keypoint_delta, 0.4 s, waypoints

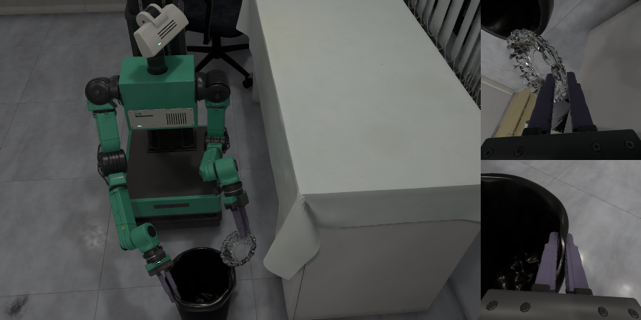R -201 1389 721, 46 59 -67, -83 1 -56, 9. L 28 1259 885, 27 75 -60, 62 34 71, 17. Camera 1631, 1 72 70, 100 -1 0

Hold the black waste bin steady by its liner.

R500500500493500495507500504 L514492490449502483478506506
